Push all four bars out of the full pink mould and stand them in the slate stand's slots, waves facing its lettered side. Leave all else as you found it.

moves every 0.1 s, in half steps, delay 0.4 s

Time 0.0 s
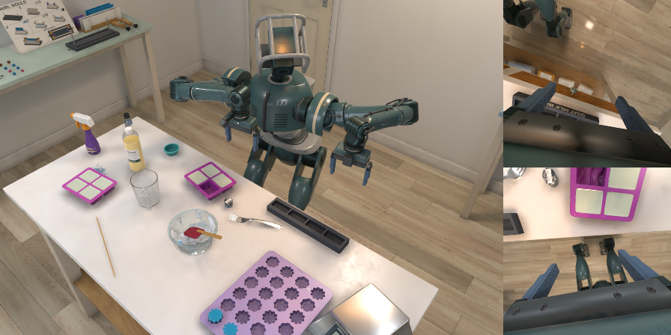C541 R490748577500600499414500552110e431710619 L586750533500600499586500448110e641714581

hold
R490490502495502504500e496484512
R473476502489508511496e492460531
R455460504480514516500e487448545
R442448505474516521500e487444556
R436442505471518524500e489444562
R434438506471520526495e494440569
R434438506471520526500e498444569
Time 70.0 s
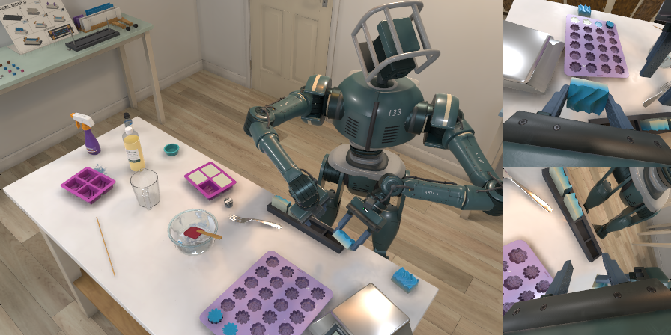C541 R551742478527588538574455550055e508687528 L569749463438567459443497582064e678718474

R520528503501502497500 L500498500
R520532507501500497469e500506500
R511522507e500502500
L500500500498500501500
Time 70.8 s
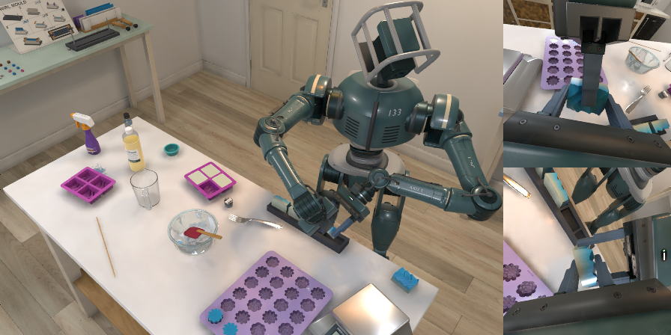C541 R559747473536583542572447544028e515693521 L558746471427553457449500586064e670724474

L502498499500500500510
L502498499500500500509
hold
hold
R490500497499500503500 L512496504500500500508
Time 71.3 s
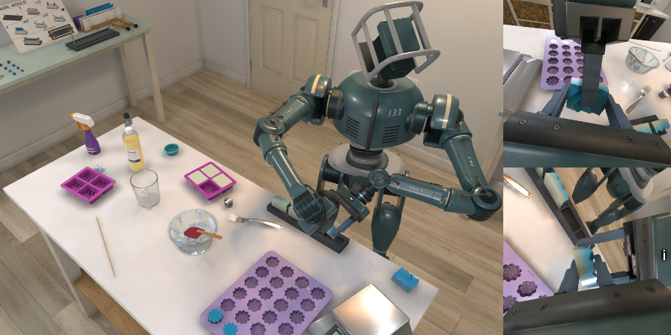C541 R559747474536583541573447544028e515693521 L558746471427553457449500586064e670724474

R473504491497498503500 L533484513501500497500
R469512503491492510500 L557486508507498491510
R481524535483484522500 L573502494514496482500
R496530562476478528500 L585522476521496471500
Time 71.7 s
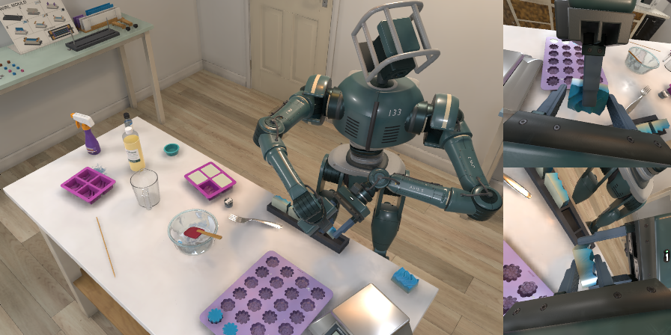C541 R558748474536583542573447543028e515693521 L558745471427553457449500586073e671723474

R503530576473476531500 L590538461524494463500
R506532579473476531500 L592548450527492460500
R509532580473476531500 L592550450529492459500
R507536570478478527500 L594550449529492459500
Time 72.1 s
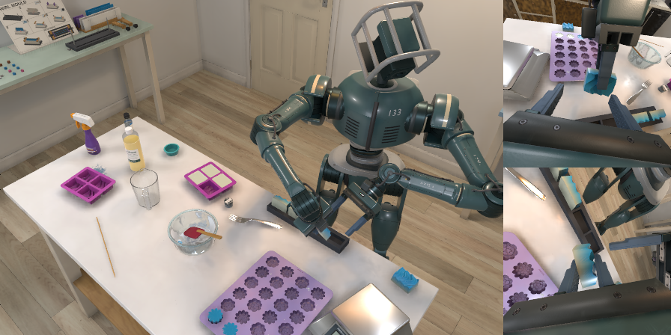C541 R553751476526589537574457551028e511691524 L569744471432560459447499585084e679719475

R506542549484484521500 L593548452529494459500
R502548529490490512500 L595548451529494457500
R501548515496496506500 L593544452527492458500
R501538508 L586540457526492462500
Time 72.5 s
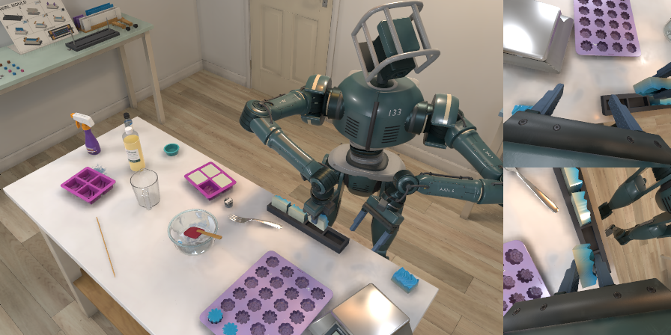C541 R555757492499598520570486570028e504683532 L589753462454584470443498582084e689712476

L574536463524494467500
R502502499 L552524474515496477500
L524510489507498489500
L506502498500500496500
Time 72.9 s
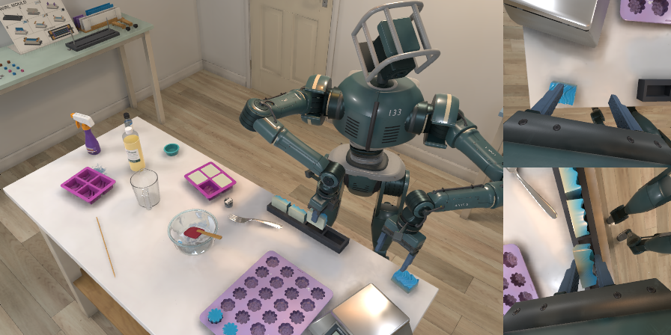C541 R555768500487599511565500576028e505684531 L611764451486599491437499578084e691710477

hold
hold
hold
hold
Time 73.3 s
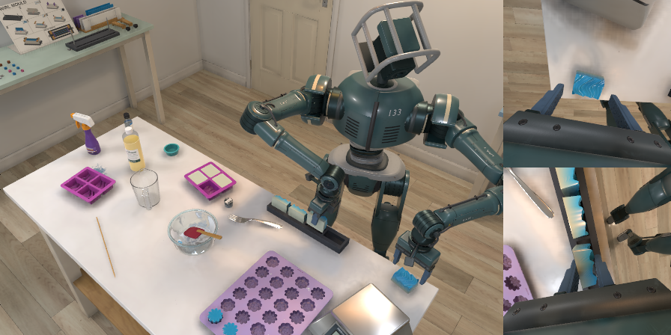C541 R556769500487599511565500576028e505685530 L620768446499600501435499576084e689710476

hold
R498504501 L498526501
R496508500 L499550503500502500500
R494512502 L499560503500504500500
R494512502 L498552501
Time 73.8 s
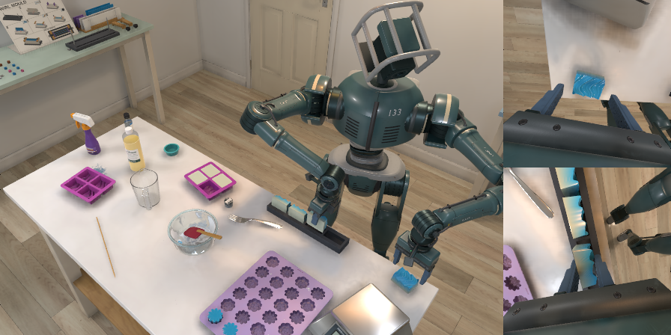C541 R556769500487599511565500576028e505685530 L620768446500600500435500576084e689710476

R497514503e505502496 L496532501
R500514500 L498512501
R502510499
hold
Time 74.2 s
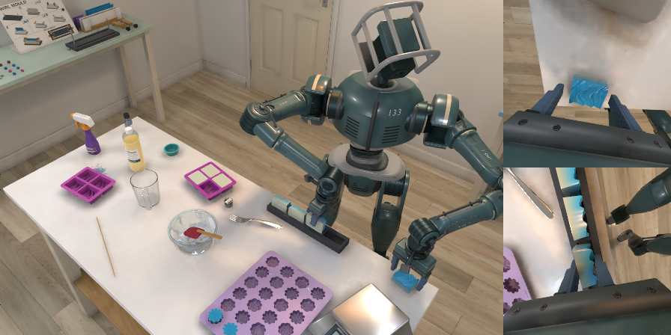C541 R555771500487599511565500576028e505685531 L620778446500600500437500577084e688714476

hold
hold
R500504500 L500500500500502500500
R500510500
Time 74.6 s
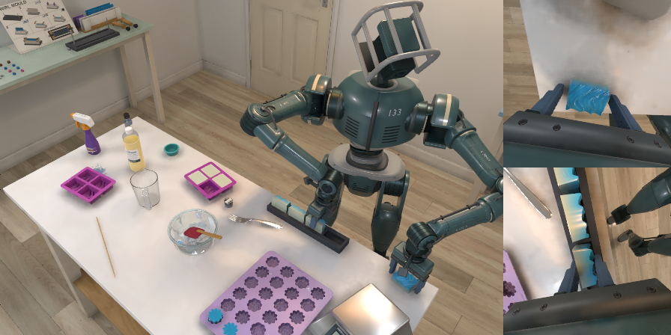C541 R555774500487599511565500576028e505686530 L619781447500600500437500578084e687716476

R500510500
R500506500500500500510 L500500500500500500477
hold
hold
hold
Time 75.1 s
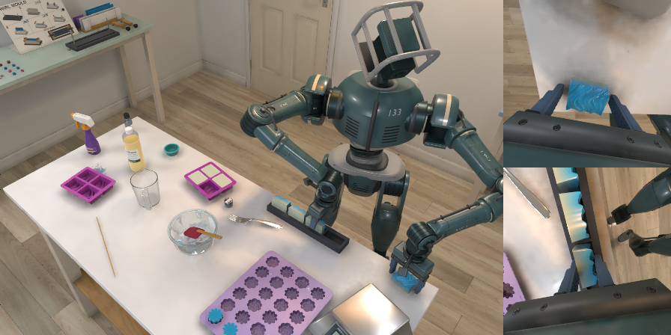C541 R555775500487599511565500576028e505687530 L619781447500600500437500578084e687716476

hold
hold
R500496500500500500509 L500494500
R499478498 L496470501499500503500
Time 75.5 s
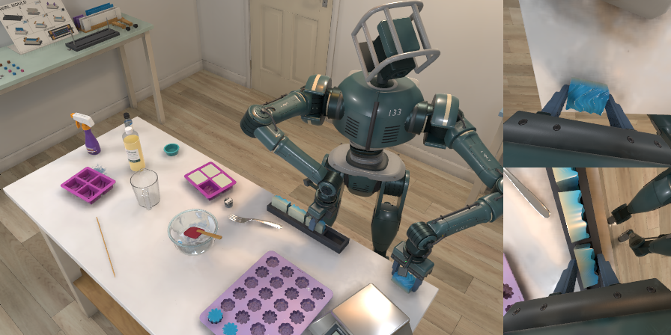C541 R555776500487599511565500576038e505687529 L619781447500600500438500578065e687716476

R500456494501502497512 L486446503496500506500e506474498
R499444485506504493500 L463434514490502514500e506472498
R497440475509508490500 L436438524483504523500e506482500
R497440465511512485500 L414448533479504534500e504494500
R496440456514514482500 L401456538474506540500
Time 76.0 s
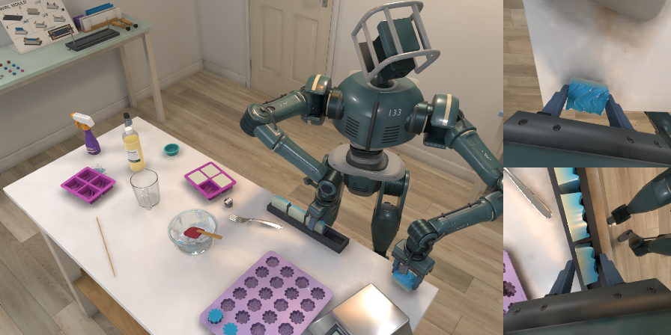C541 R555773500487599511565500576051e505686530 L619777447499600499437500578064e688715476

R496442450517514478500 L395460540473506540500
R496444446519516478503 L393460540473506542500
R495446442521518477500 L394458542473508542500
R498446443521518477500 L396456542473508542500
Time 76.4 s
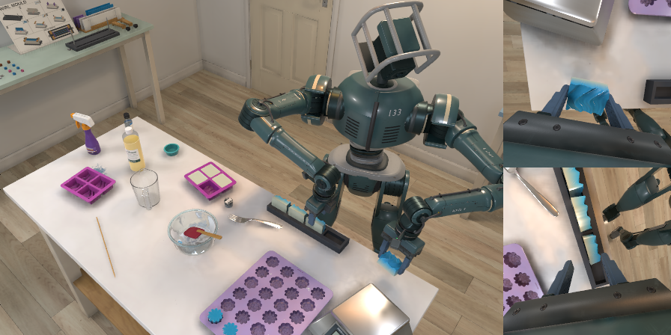C541 R554760494497598519569488571052e504683532 L604765452480597486440499580064e689711476

R500454449517516478500 L397456544473506540500
R503466456514514482500 L399456543473506540500
R505482468511512485500 L412460538476506537500
R510494477508510488500 L430468529480504531500
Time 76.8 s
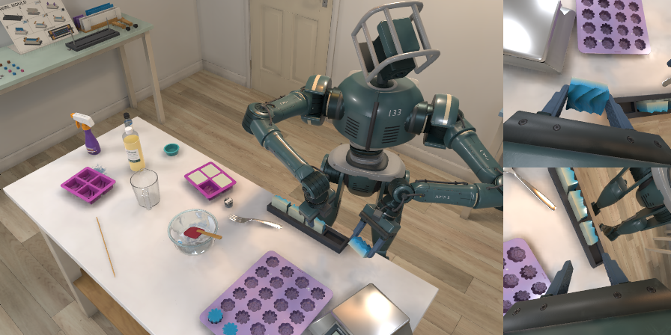C541 R553748482517593533574466559055e507685529 L582756461451582469444498583064e684714475

R515508488506506493500 L460480517487502518500
R516518496505504496485
R519530504503502497500
R518532508501502497471
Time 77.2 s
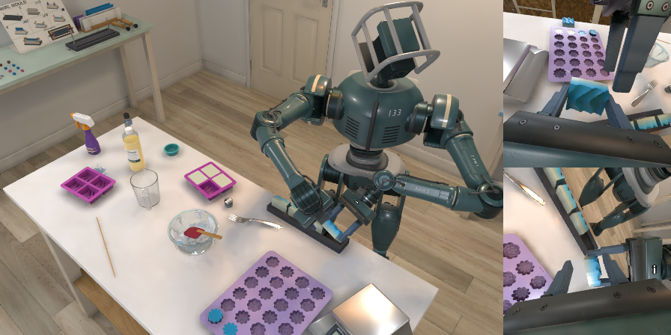C541 R554741474532586540573451547055e513689523 L561747469430558458448499586064e674721474

R511522507 L500500500
hold
hold
hold
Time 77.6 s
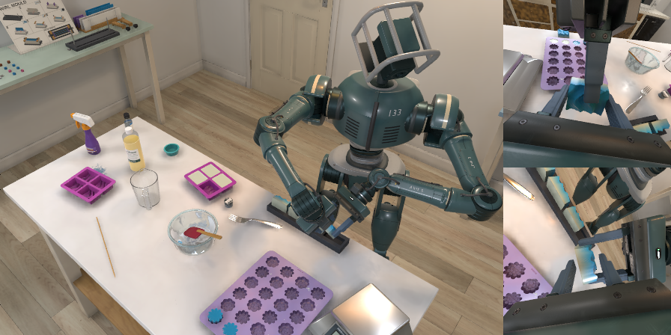C541 R558746473536583542573447543039e515692521 L558746471427553456449500586064e670724474

hold
L500498500500502500510
L500498500500502500509
L502500499500500500500
hold
L511494507500500500508
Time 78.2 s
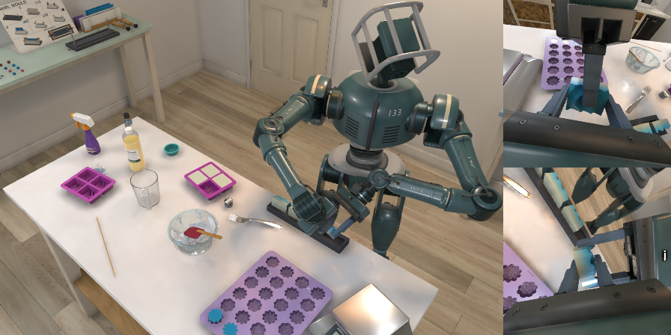C541 R558747474537583541573447543028e515694521 L558746471427553456449500586064e670724474

L530480516501500497500
R492500497499498503500 L549466526505500492507
R476504488497496503500 L558458534512500481500
R481512494491492510500 L563458530515500473500
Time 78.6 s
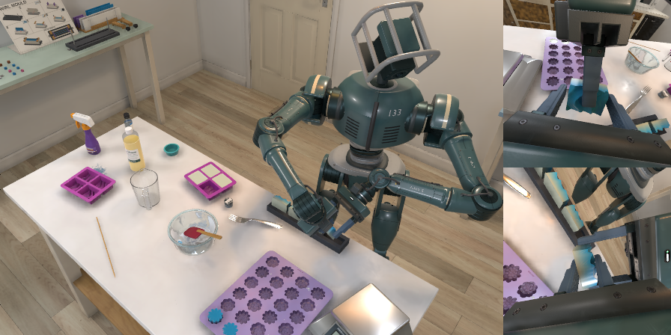C541 R558748474537583541573447543028e515694521 L558745471427553457449500586074e671723474

R504524516483486522500e491472510 L566464522518500469500
R528528534476480528500e489460515 L574474510515500473500
R540530545473476531500e496458512 L585484493510500481500
R546532547473474531500 L592492478505500492500
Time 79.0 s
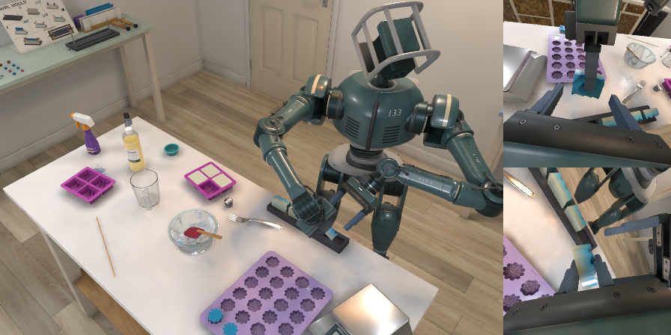C541 R556748472535584541573448545028e515694521 L567739476431560459449500586085e675717473

R547534546474476533500 L597498468
R541536540476480528500 L600500464
R528542528484484519500 L598500465
R517546517492490512500 L590500468
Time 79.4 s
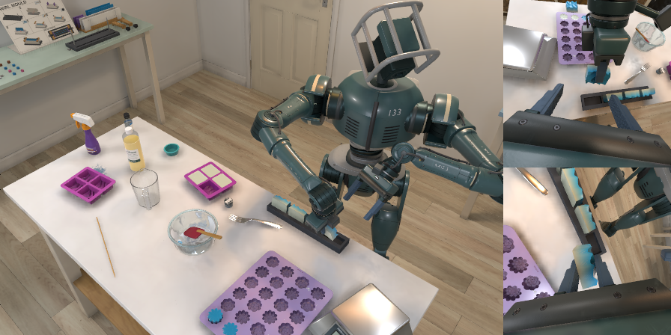C541 R560754478513595530573471561028e514687523 L583733478443575466449500586085e685707474

R509550507496496506500 L577500471
R503538503 L554500479
R501518502 L524500491
hold
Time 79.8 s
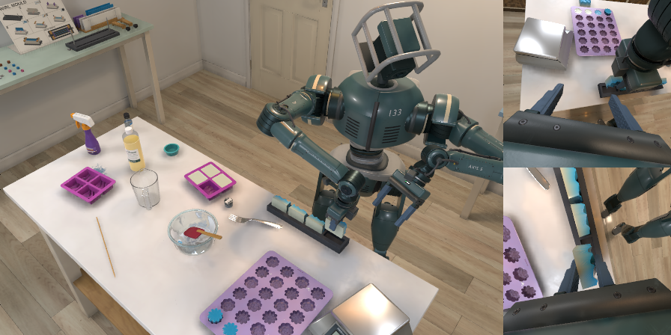C541 R569762486490599513566497575028e519681522 L604733471444576467449500586085e709706486

hold
hold
hold
hold
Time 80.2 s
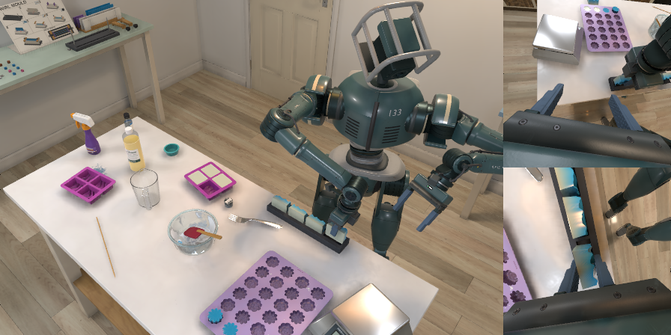C541 R570770488487598511564500577028e521684520 L616733467444576467449500586085e720706496

hold
R499502498
R497506497
R496510500
R496512501
R499516503
R500516500
